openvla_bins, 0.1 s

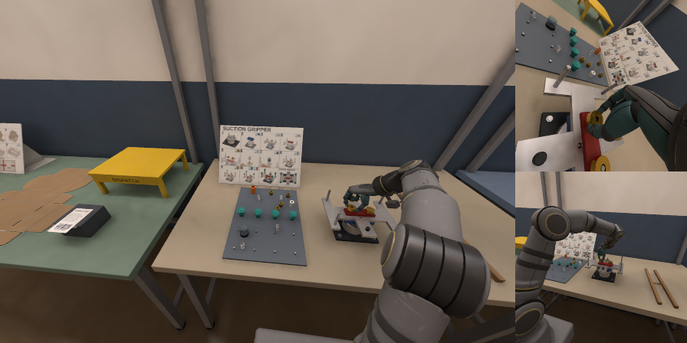R 337 126 612, 1 83 55, -66 -41 63, 13, tips 13 22 104, 13 57 105, 6 38 52. Base. Camera 563, 0 -82 -57

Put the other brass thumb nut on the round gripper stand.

128 129 128 127 163 150 0 128 128 128 128 128 128 128 128 128 128 128 128
